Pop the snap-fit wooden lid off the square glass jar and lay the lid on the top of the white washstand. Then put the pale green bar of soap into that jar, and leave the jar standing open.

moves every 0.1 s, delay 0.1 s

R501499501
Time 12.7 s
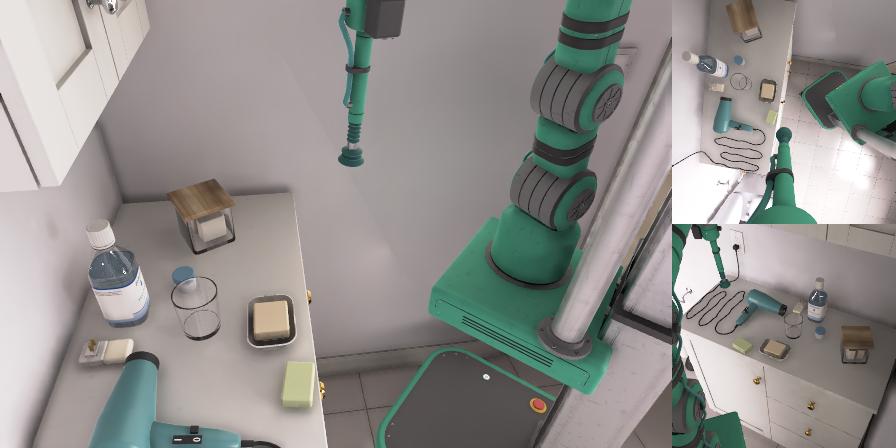C538 R506576380494600502588504547040e590522428

R496503507499501502500
R489509516497502506500
R482514525495502510500
R477519532495503513500
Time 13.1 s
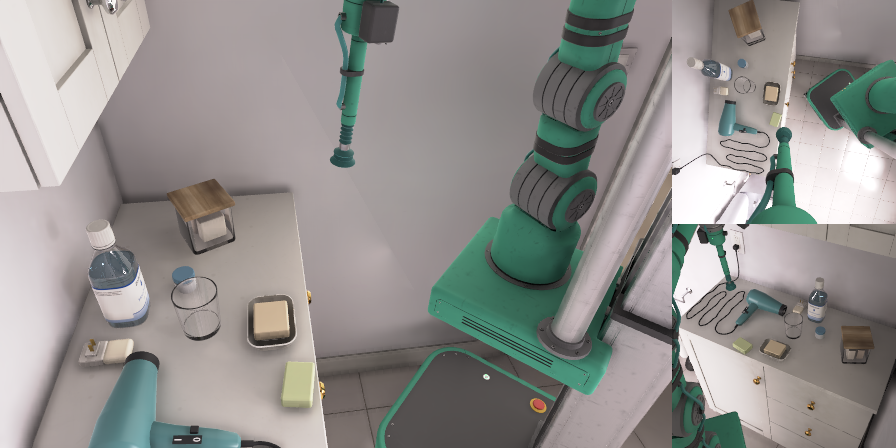C538 R504578383490600500589509546040e593522430

R474522536496504513500
R473523537497505511500
R471523537499505508500
R471523537500505505500
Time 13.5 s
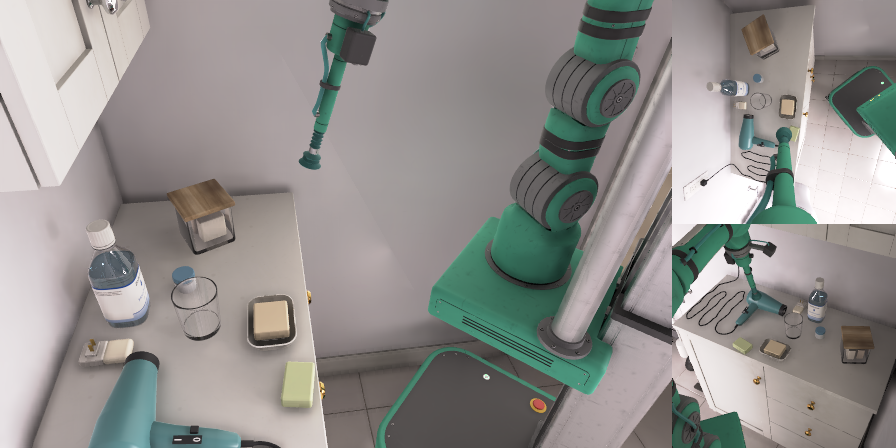C538 R491589399472596494588528538040e603521436

R472524537501505502500
R472523537502505501500
R471524537502506502500
R471523538501506502500
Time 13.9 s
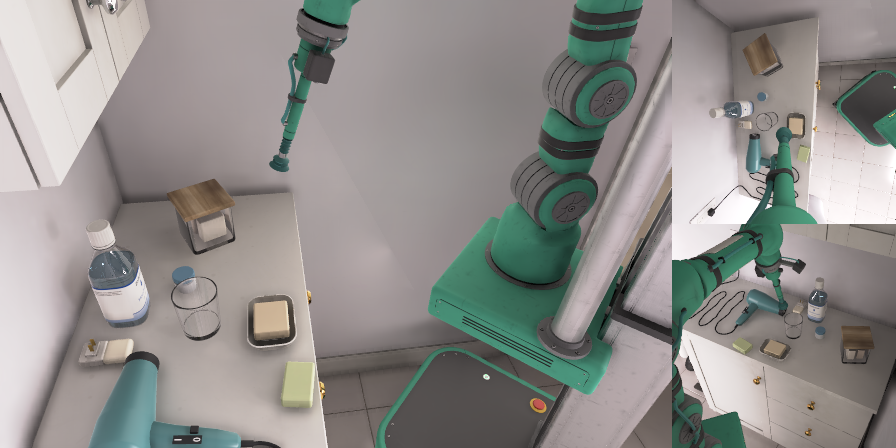C538 R477600416469595497590530532040e597521434

R472523537501505502500
R472524537501505502500
R472523537501505502500
R472523537501505501500
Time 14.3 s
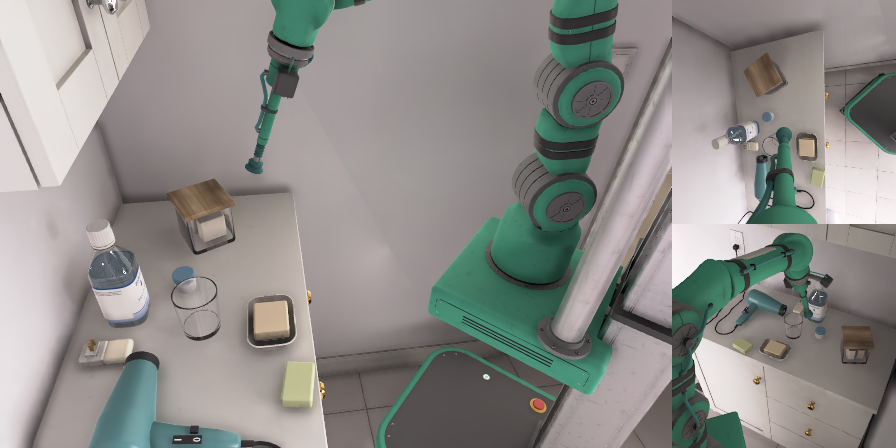C538 R466610430467595500591532525040e586523435

R473524537501505501500
R472523537501505502500
R472523537501505502500
R472524537500505502500
